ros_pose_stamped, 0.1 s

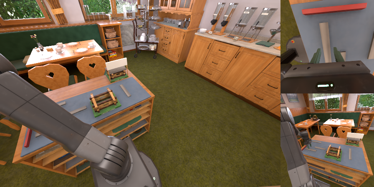R 480 294 829, 0 -1 -100, 100 -2 0, 42. Base. Camera -99 -41 1402, 61 -38 -70, -53 -85 0
pose: {position: {x: 0.4796, y: 0.2938, z: 0.8288}, orientation: {x: 0.714, y: 0.700, z: -0.004, w: 0.001}}
gripper: {position: 0.0424}
base: {forward: 0.0000, left: 0.0000, turn_left: 0.000}

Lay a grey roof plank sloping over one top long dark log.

pose: {position: {x: 0.4794, y: 0.2930, z: 0.8230}, orientation: {x: 0.715, y: 0.699, z: 0.001, w: 0.000}}
base: {forward: -0.0001, left: 0.0001, turn_left: 0.000}
